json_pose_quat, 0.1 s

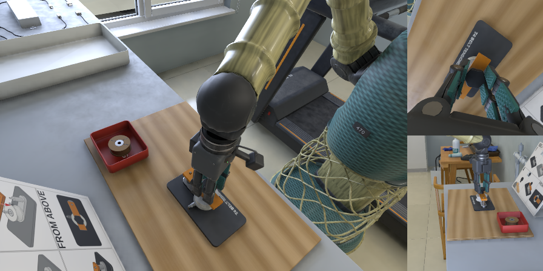R 809 36 939, 0 1 -100, 87 49 0, 32. Camera 980 260 1397, -36 -58 -73, -90 43 10
{"arm": {"position": [0.809, 0.036, 0.939], "rotation": [0.001, -0.506, -0.863, -0.003], "gripper": 0.032}}

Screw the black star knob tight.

{"arm": {"position": [0.809, 0.036, 0.938], "rotation": [0.000, -0.698, -0.716, 0.003], "gripper": 0.022}}
